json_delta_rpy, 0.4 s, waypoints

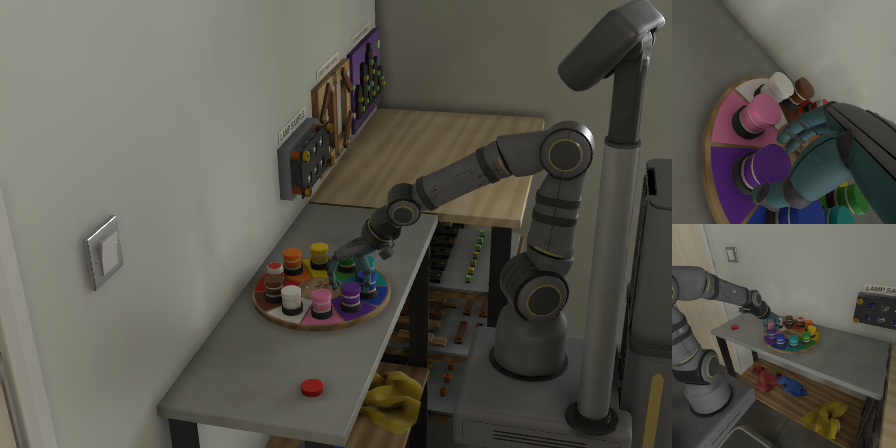R 415 -23 63, 1 -1 -100, 100 -7 1, 48, tips 12 9 105, 18 70 105, 3 69 105. Base. Camera -4 1459 952, 26 -86 -44, -96 -27 -4

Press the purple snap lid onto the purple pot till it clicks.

{"arm": {"position": {"x": -1.3, "y": -0.2, "z": 13.6}, "rotation": {"roll": 0.6, "pitch": 0.2, "yaw": 0.0}, "grip": 0.26, "thumb": {"thumb_x": 0.4, "thumb_y": 15.0, "thumb_z": 0.1}, "index": {"index_x": 0.1, "index_y": -14.8, "index_z": 0.0}, "middle": {"middle_x": 0.0, "middle_y": -14.9, "middle_z": 0.1}}, "base": {"forward": 0.1, "left": -0.1, "turn_left": 0.0}}
